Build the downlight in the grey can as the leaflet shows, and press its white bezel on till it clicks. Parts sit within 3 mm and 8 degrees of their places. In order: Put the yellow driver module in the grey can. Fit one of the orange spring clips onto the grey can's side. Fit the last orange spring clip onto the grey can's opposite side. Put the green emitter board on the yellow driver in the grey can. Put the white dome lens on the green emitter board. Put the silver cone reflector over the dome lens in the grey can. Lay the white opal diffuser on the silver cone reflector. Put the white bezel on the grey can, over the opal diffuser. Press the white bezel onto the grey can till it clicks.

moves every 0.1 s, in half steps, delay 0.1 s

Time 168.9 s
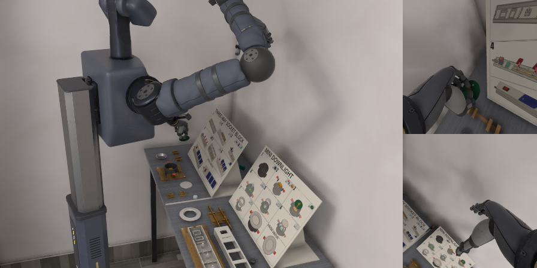C525 R546579594513599509582484555096t515488623i521606624m504606625r487607622l472604602e539570506 L483731716517599500466505406000t517463605i518440607m507456568r490459560l479459555e392655688

L446500419496498498500t501496498m500500497r500499498l500499498e455480494
L450502416495500497500r500499498e464484494
L456502413494500499500m500500498r500499498l500499498e469492490
L468502408494500499500i500504498m500499498r500499498e478506486
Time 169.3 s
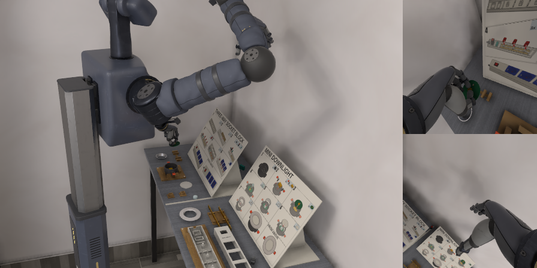C525 R546579594513599509582484555096t515488623i521606624m504606625r487607622l472604602e539570506 L471731699518598497467503406000t518462605i519440608m507456565r490458558l478459552e381651687

L480500405e486518479
L491502402494500499500e494532474
L498504406494498499500t500498499i500502498m500500501e501538469
L502512424t500499500i500501499m500501502r500501502l501501502e504538471
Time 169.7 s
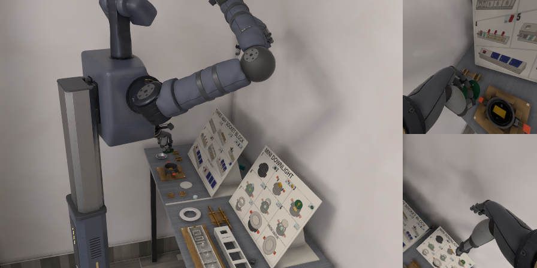C525 R546579594513599509582484555096t515488623i521606624m504606625r487607622l472604602e539570506 L466732676519598493467500406000t518462605i518440608m507455563r490457556l478458551e378656681

L502518446498500499500m500501503r500501503
L501520473498500499500m500501503r500501503l501501503
L500514491r500501502
L500508500m500500502
